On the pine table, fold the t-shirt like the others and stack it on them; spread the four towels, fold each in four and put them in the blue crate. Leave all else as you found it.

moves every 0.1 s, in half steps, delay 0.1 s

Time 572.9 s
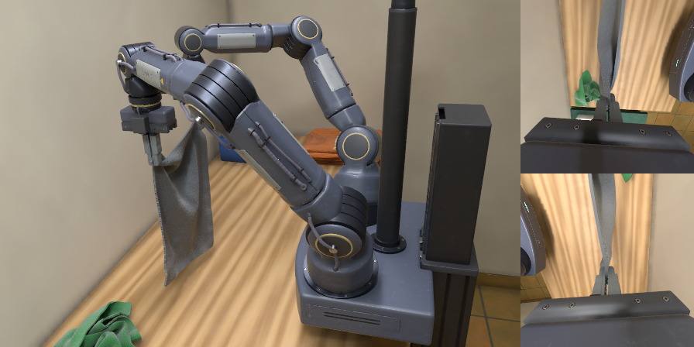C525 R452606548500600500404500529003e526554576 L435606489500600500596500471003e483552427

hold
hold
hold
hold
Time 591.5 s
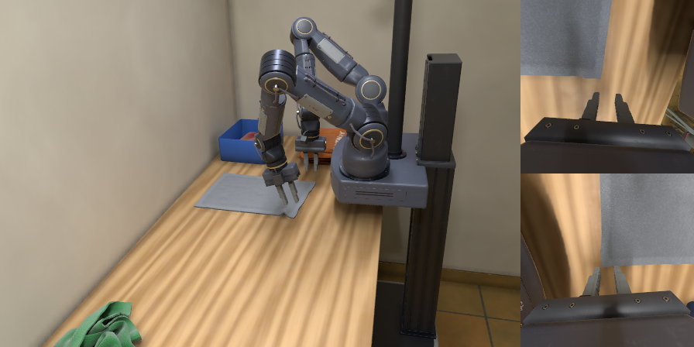C525 R539691657502600499404502528024e537568702 L516689588530595492591469474029e508570547

L507508507
L510512511
L513516513
L514520516
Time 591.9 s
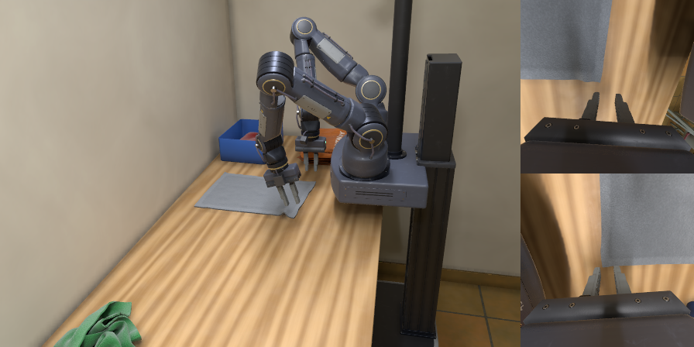C525 R539691657502600500404502528024e537568702 L517691590530595491591469474029e506572550

L514524516
L512526515
L511526512
L508528510e480528513
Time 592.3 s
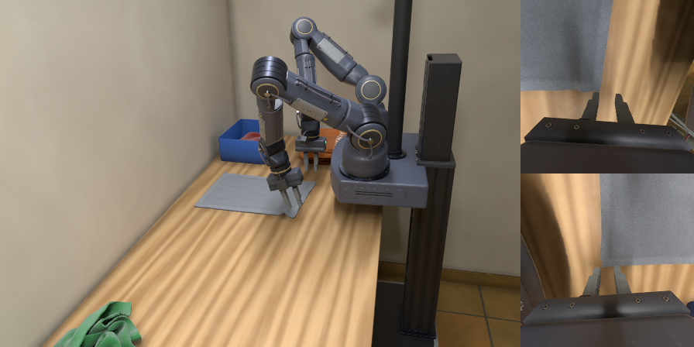C525 R539691657502600499404502528024e537568702 L520697593530595491591469474029e501576554

L506528509
L506526506
L505522503
L503516502
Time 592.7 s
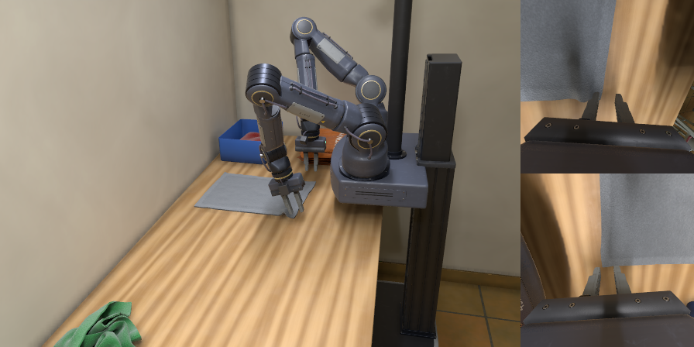C525 R539691657502600499404502528024e537568702 L521702595530595491591469474029e498581557

L502512501
hold
hold
hold
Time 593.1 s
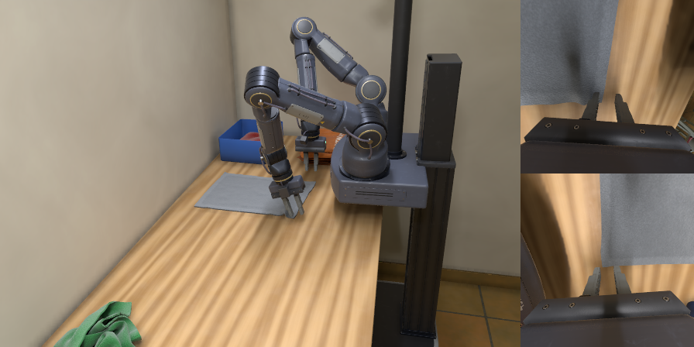C525 R539691657502600499404502528024e537568702 L521704595530595492591469474028e497582558

L506502499
L507502497
L512502496
L516502494
L516502494
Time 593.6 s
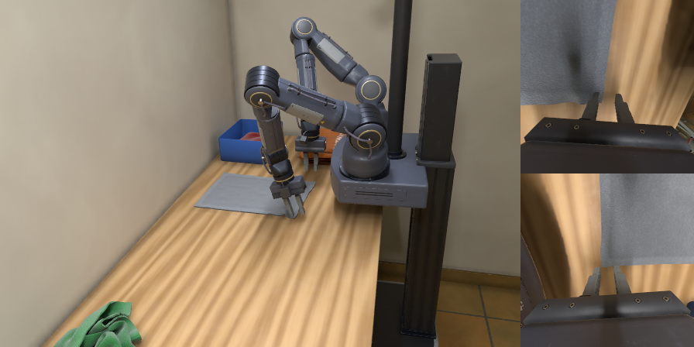C525 R539691657502600499404502528024e537568702 L522704594529595492592470474029e497582558

L512502493
hold
hold
hold
R498498503 L503484499
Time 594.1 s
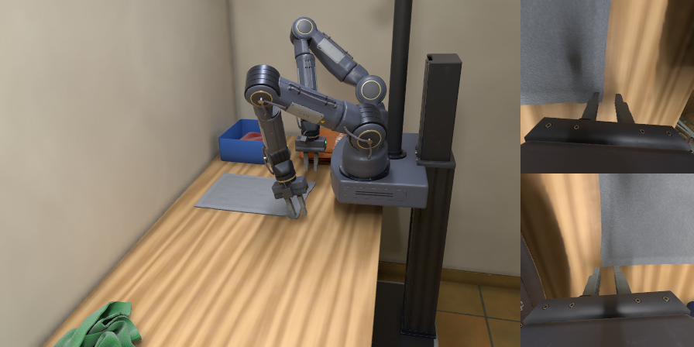C525 R539691657502600499404502528024e537568702 L523704594529595492592470474029e498581558

R488494507501500503505 L500464500500500500503
R467492514 L482450505501500506500
R447492520501500503508 L461446513502500508505
R433496526 L435454523502502511500
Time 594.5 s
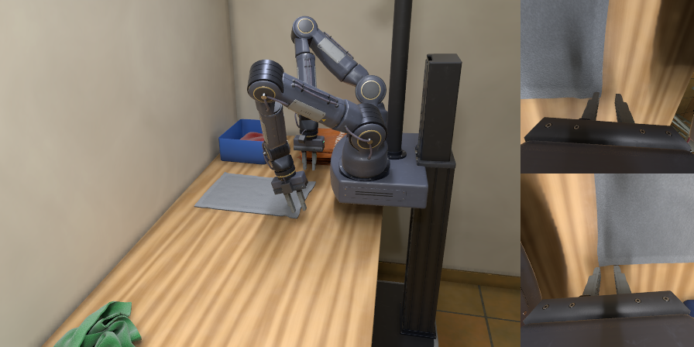C525 R534690659500600500404500528024e539567704 L521696594527596492592472473029e503574555

R429496526500502500505 L417466530504502512506
R427496525 L407476533504502512500
R425496523 L403480533504500512500
R424498525 L405488534504500512500e487518506
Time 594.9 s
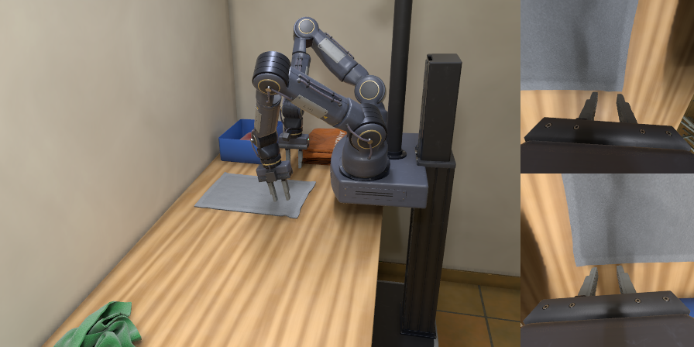C525 R519689664501600500404501529034e539570710 L503690600519598494594480472035e504573555

R423500527500502500500 L406494532502502511500
R418500528 L404498531502502508500
R415502529501502498503 L406498532501502506503
R412502529499502497500e479546515 L406500532
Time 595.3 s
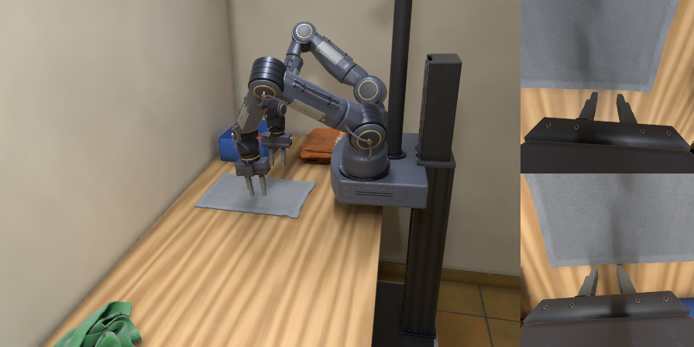C525 R502689670501600499404501530034e537576713 L483689607513599496595486471035e499578558

R412504529e477550514 L406502532502500504500
R414506530498500499500 L407504530
R412508529499500497500 L407504530500502504500
R410510530499502497500 L407506530500502504500
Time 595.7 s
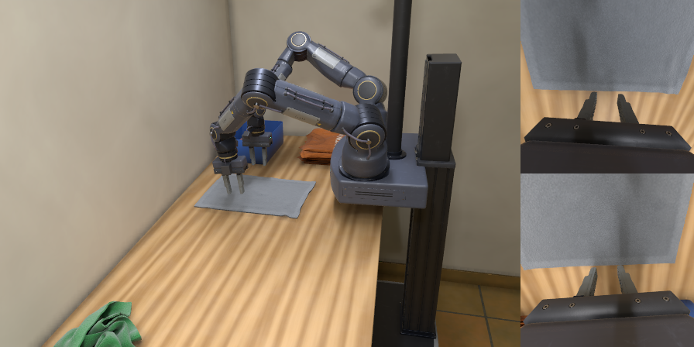C525 R484690676503600499405504530037e532586714 L463689614512599497595488470038e494588564

R410510530 L406508532501502506500
R410510530498502499500 L407512530
R410512530 L410514530
R421512527501500498500 L419514526501500503500
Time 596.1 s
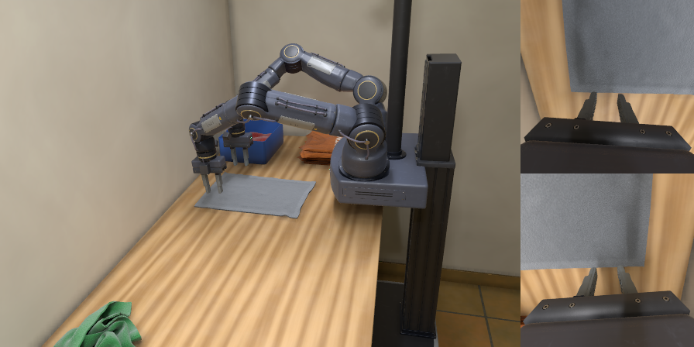C525 R465693682506600497405507531037e524598710 L444692621509600497595490469038e489601575

R433510523501500498500 L431512522501500506500
R449506517 L447510516
R464504512 L465508511
R481500507 L482504505
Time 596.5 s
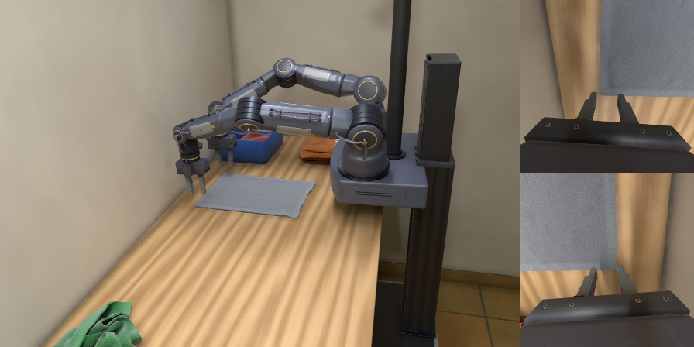C525 R452695687507600497405508531037e519608703 L430695625508600498595492469038e488612586

hold
L501498498
R503500499500502500500
hold
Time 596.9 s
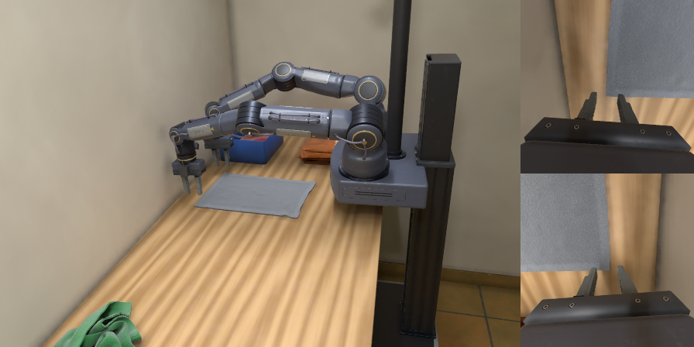C525 R450695687507600498405507531037e518609703 L429695625507600498595492469038e488613587

hold
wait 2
R501496498 L504498498
hold
R501496498 L504498498
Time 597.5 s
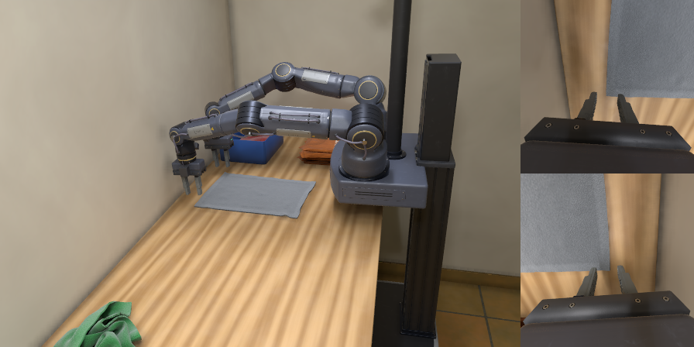C525 R450695687507600497406508532037e518609702 L429695625507600498595492469038e488613586

hold
hold
hold
R504502500 L506502499
R504508500 L508506498
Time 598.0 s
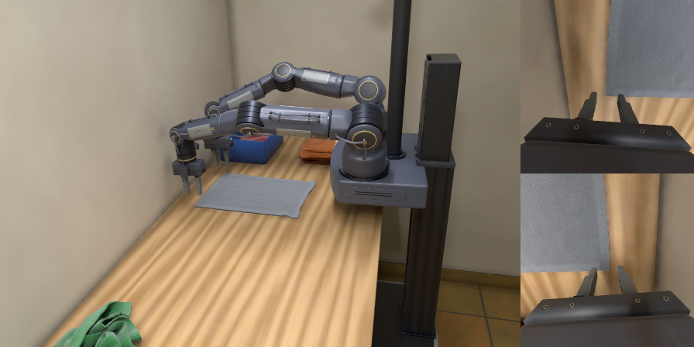C525 R450695687507600497406508532037e518609702 L429695625507600498595492469038e488613586

R506512502 L510512499
R506516499 L511516498500502500500
R506520499 L511520498
R506524499 L509524497
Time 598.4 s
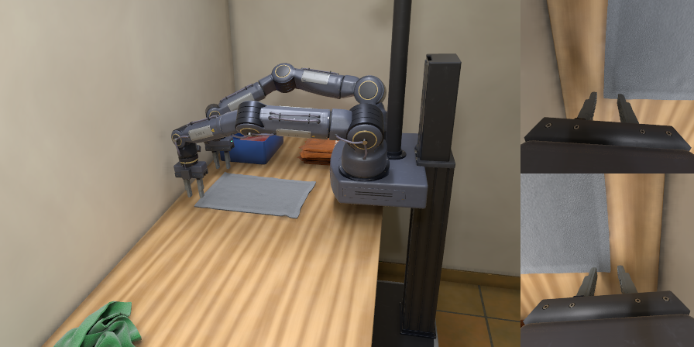C525 R450699687507600497406508532037e518611703 L431699625507600497594492468038e488613585

R504524500 L507526500
R504524500 L506524499
R503520499 L503520499
R503516499 L503516499
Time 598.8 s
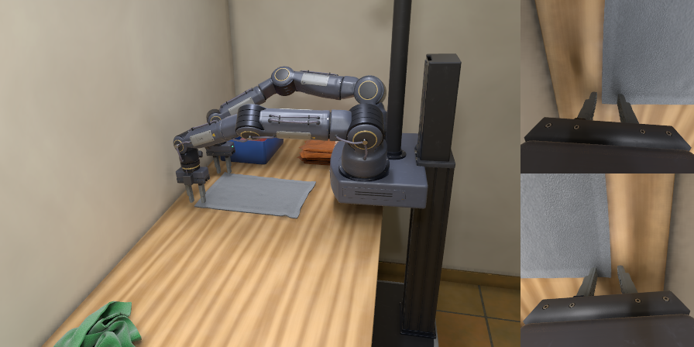C525 R451704687507600497406508532037e518614702 L431704625507600497594492468038e488616586

R503512499 L503512499
R503510499 L503508499
hold
hold
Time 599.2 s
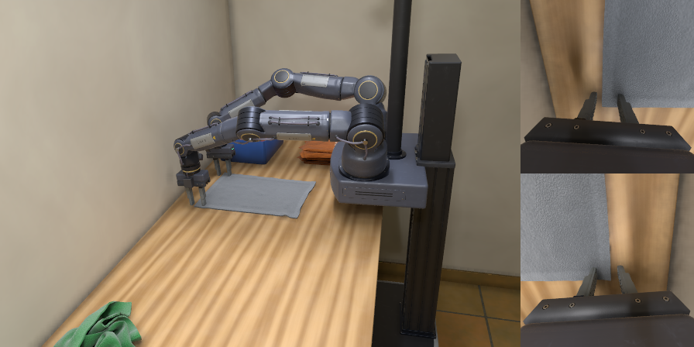C525 R451706687507600497406508532037e517615702 L431706625507600498594492468038e488618586

R503504499500500500497 L503502499500500500497
hold
R503504499500498500494 L503502499500500500494
R504502498e499512502
R506502499500500500496 L506502499500500500495
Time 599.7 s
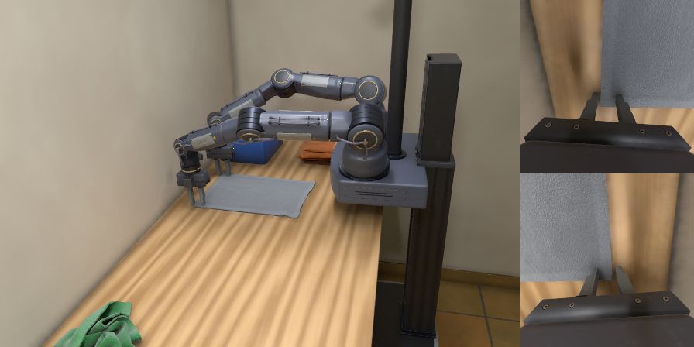C525 R451706687507600498405508531031e517616702 L431706625508600498594492468032e488618586

R507502497
R508502498499500497496 L507502497498500499497
L508502498
R507504497500500500497 L508502498500500500496
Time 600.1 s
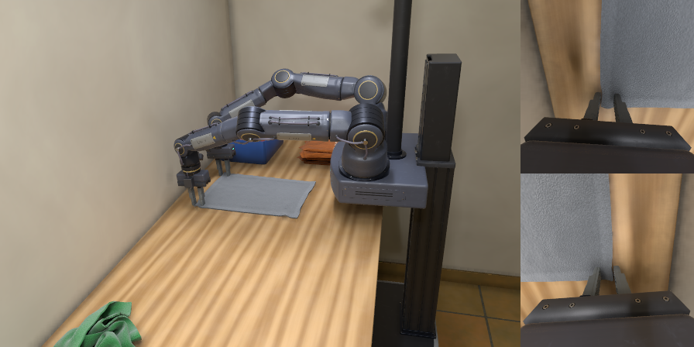C525 R452706687508600497406509532023e518616702 L432706625508600497594491468024e488617586

R508502498 L508502498
R508502498500500500496 L508502498500500500497e499508490
R508502498 L508502498e501508491
R507502497500500500496 L507502497500500500496e499506494
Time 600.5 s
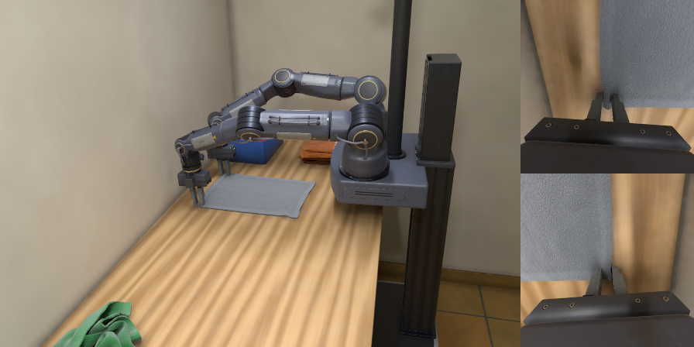C525 R452706687508600497406509532016e518615703 L433706624508600497594491468017e488617584

R508502498 L507502497e501500498
R508504498500500500497 L507502497500500500497
L509502497
R508502498500500500495 L508502498500500500495
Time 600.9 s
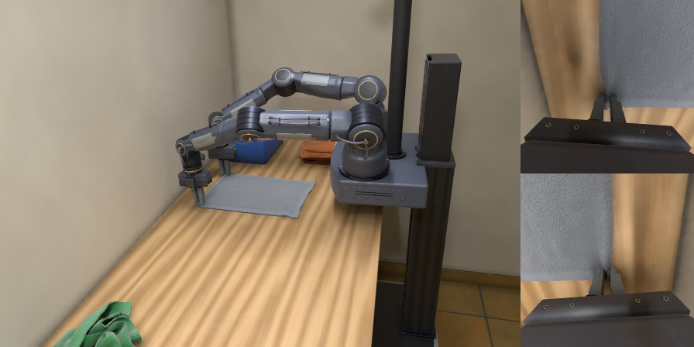C525 R453706686508600497406509532010e518614704 L434706624508600497594491468010e488616583

R508502498500500500495 L508502498500500500495
R508504498 L507502497
hold
R508502498 L507502497
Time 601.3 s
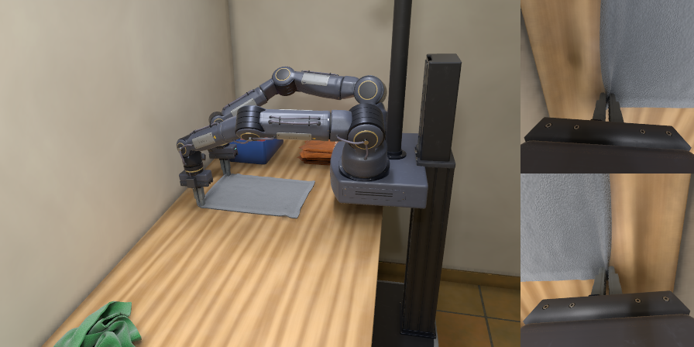C525 R454706686508600497406509532005e519613705 L434706624508600497594492468005e488615582

R506502499500500500490 L507502497500500500490
hold
hold
hold
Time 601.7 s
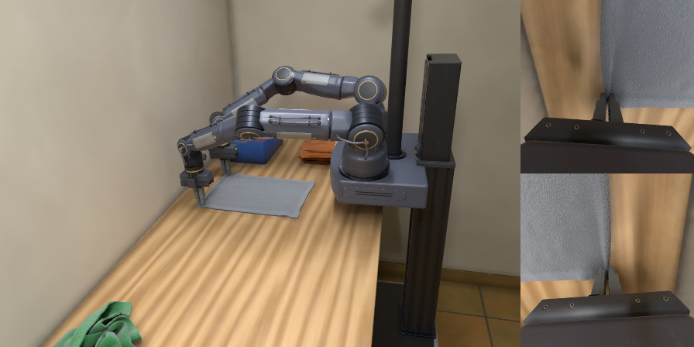C525 R454706686508600497406509532003e519613705 L435706624508600497594492468004e488615582

hold
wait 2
R507490497 L507488497
R511474498502500501500 L509474497
R515456495 L515456495
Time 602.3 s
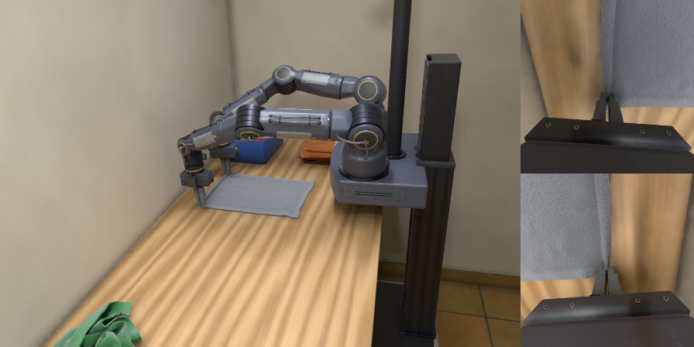C525 R455704686508600497406509532003e519611706 L435704623508600497594492468004e488612581

R520444494501500503500 L520444494501500503500
R528438490 L527436491
R535436489 L533434490
R542436487502500501500 L539436487502498501500
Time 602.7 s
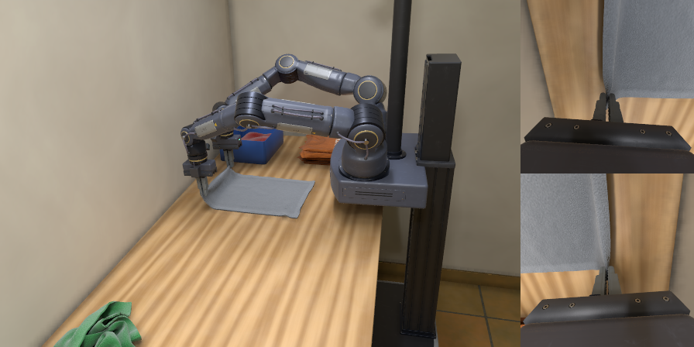C525 R460692684507600498405507532003e523599709 L440691622506600497594493468004e489600575

R547440485 L545440486
R551444483e533446519 L551444483501500503500
R554448482499500502500e534452522 L556448484
R557454482 L560454481501500503500
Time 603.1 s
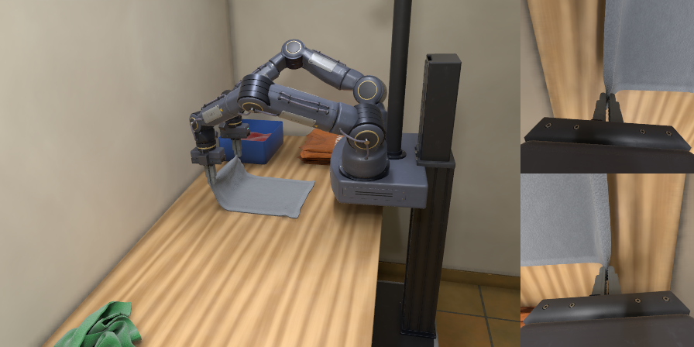C525 R472679680505600498405505532003e530587713 L452679618504600498595495468004e494586567

R561456480 L562458481e529450462
R562460478502498501500 L562460481502500501500
R563462479501498503500 L562462481502500501500
R565468480501500503500 L565466480501500503500
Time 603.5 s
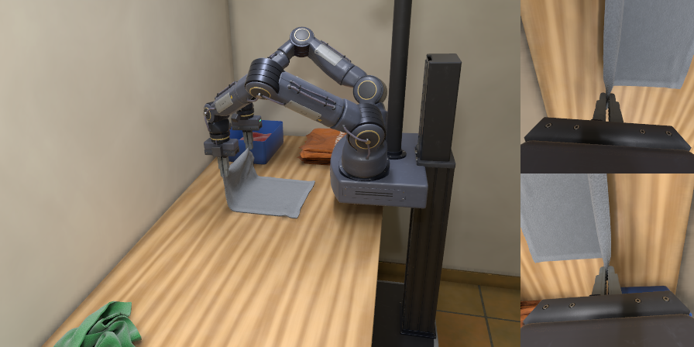C525 R482672677504600499405504531003e538576715 L463672615503600499595497468004e501575560

R568474479 L568472479501500503500
R570484476 L571484479501500503500
R570494476501500503500 L569494478501500503500
R570508476 L572508477501500503500
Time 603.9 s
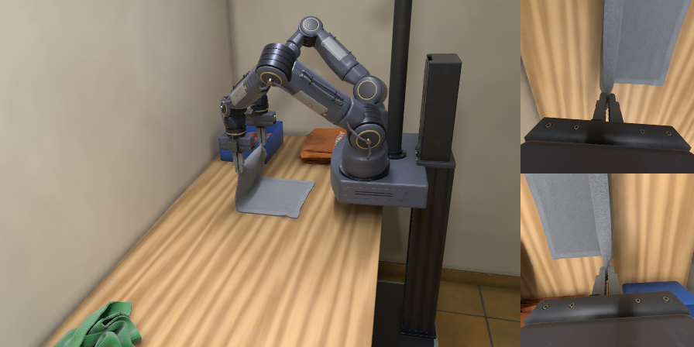C525 R498669671502600499405502532003e546567714 L478668610500600500595500468004e509565555

R569520478e514488500 L569520478501500503500
R566528478500498500500e506494499 L566530478
R563532479501498503500e500494493 L563534479501498503500
R562538478e491496487 L562538481
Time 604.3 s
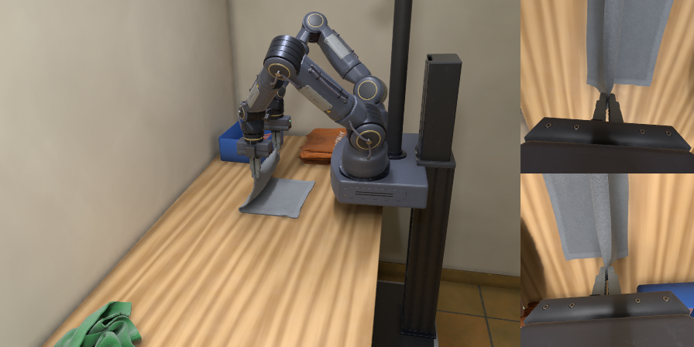C525 R510674667501600500405501531003e548565714 L490674606499600500595501469004e513562553

R561544480501500503500e484504485 L561544482502500504500
R554548482 L556548484
R553552484 L553550484501500503500e483514515
R549554484501500503500 L547552485501500503500
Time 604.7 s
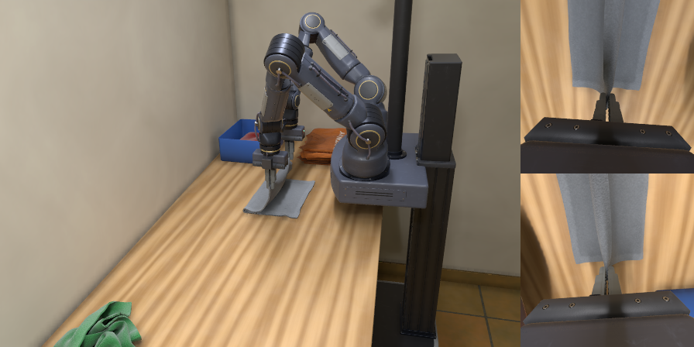C525 R521684664500600500405500531003e544566710 L502684602497600501595503469004e512562556

R546554484 L545554486
R540550485 L539552487501500503500
R533544490 L533544490
R523534494 L523534494
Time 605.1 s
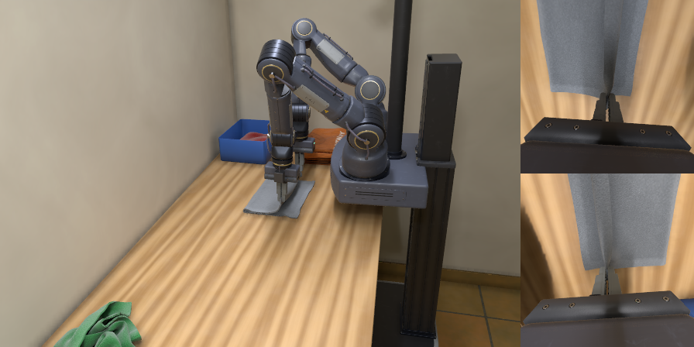C525 R529694661499600500405499531003e535571704 L509694600496600501595504469004e506567562

R518526495 L518526495
R509514497 L508514498
hold
hold
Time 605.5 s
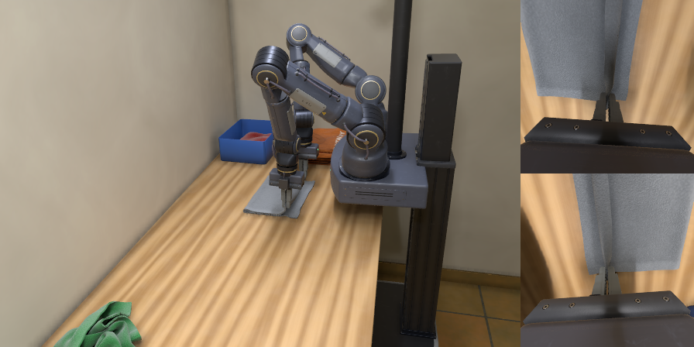C525 R531698660499600500405499531003e532574702 L512698599496600501595504469004e504570563

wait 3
R502500501
R501500503501500503500
hold
hold
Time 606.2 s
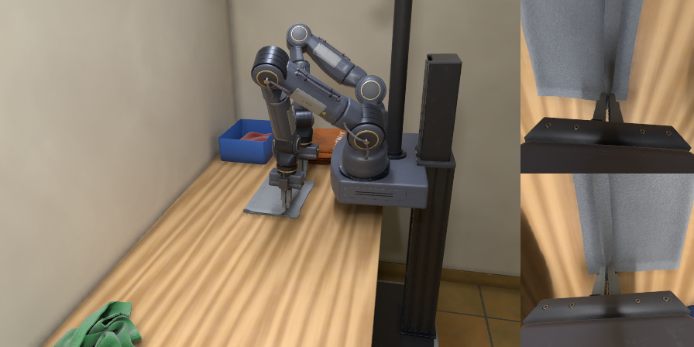C525 R531698660498600500405498531003e532574702 L512698599496600501595504469004e504570563

hold
R504502498 L503502499502500501500
R507506497 L506506499
R511512498 L512512496
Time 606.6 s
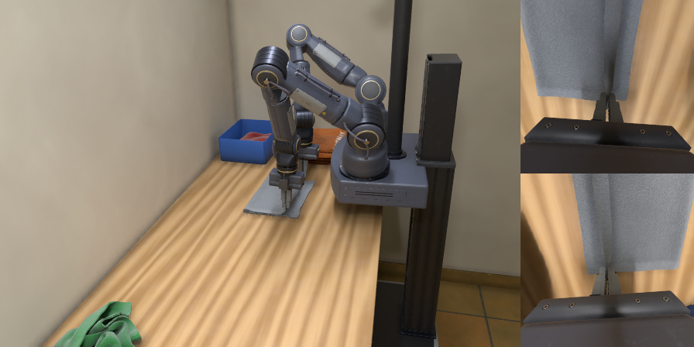C525 R532699660498600500405498531003e532574702 L512699599495600502595505469004e503571563

R511516498 L515516495
R513518499 L518518495
R513518499 L515518495
R511514498 L514514497
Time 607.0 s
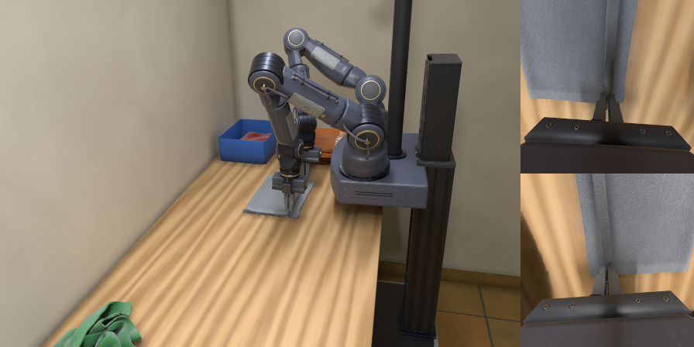C525 R534702660498600500405498531003e529578701 L515702598495600502595505469004e500576563

R507508497 L508508498
hold
R502500501
hold
hold
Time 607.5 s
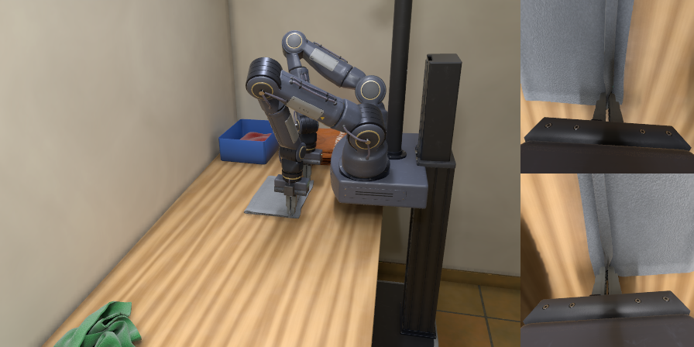C525 R534704660498600500405498531003e528579701 L516703598495600502595505469004e499577562

R503500499500500500510 L503498499499500502509
R503500499500500500503
R503500499500500500506 L503500499500500500510
R503498499 L503500499500500500506
R506498499500500500514 L506498499500500500509
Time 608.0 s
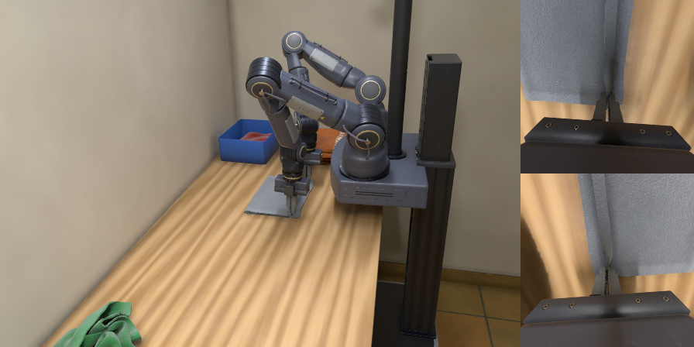C525 R535704659498600500405499531004e528580701 L516703598495600501595505469014e499578562

R508496498 L507496500
R508496498500500500512 L508496498502500501510
R509494497 L511494498
R511492498 L512492496
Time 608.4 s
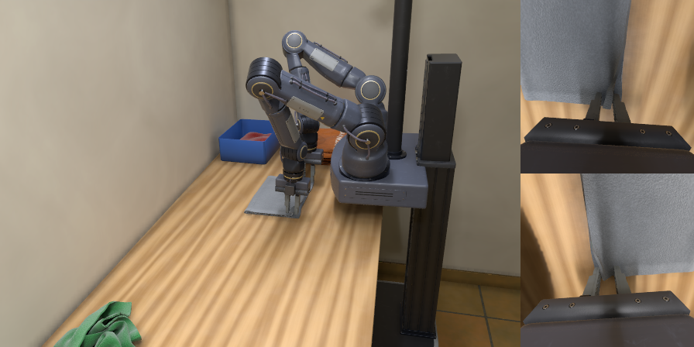C525 R536703659499600500405499531025e528579701 L517703597495600502595505469024e499577562

R514484497 L512484496
R514478497 L514478497
R511472498 L511472498
R506470499 L506470499
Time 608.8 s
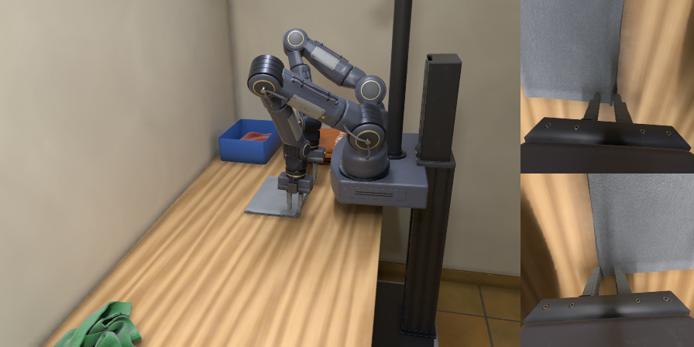C525 R538700658499600500405499531025e531575701 L519700597495600502595506469024e502573561

R503468499 L503468499
R500468500 L502468501
R500472500 L499470502
R500476500 L499476502
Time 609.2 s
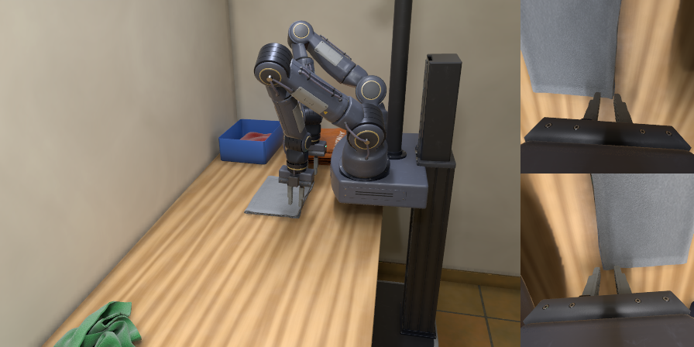C525 R538693658499600500405499531025e536569701 L519693597495600502595506469024e508565561

R500482500 L500482500
R499486502 L500488500
L500492500
hold
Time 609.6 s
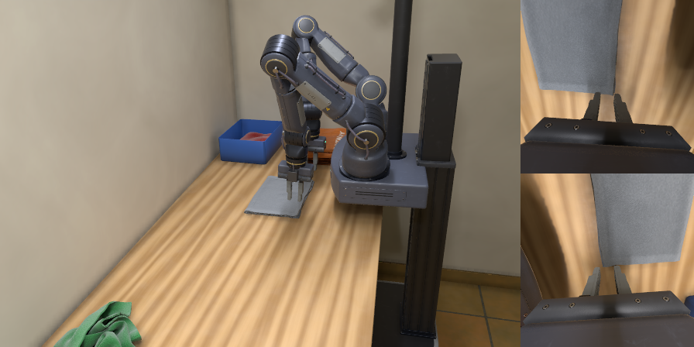C525 R538690659499600500405499531025e538566702 L519690597495600502595505469024e511562560

hold
hold
B496501497
B484504490
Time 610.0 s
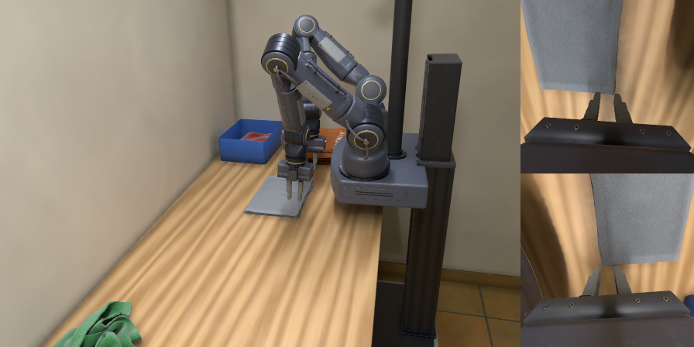C525 R538690659499600500405499531025e539566702 L519690597495600502595505469024e511562560

B468507480
B457510473
B456510472
B464508478
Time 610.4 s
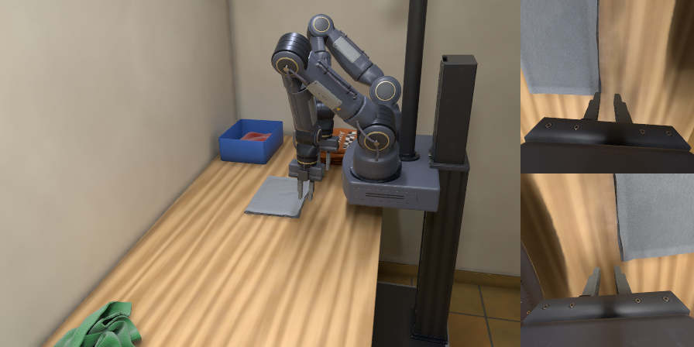C525 R555690655498600500407498538025e558566698 L532689595495600502593506463024e521562559

R494502501500500500500 B479504487
hold
hold
hold
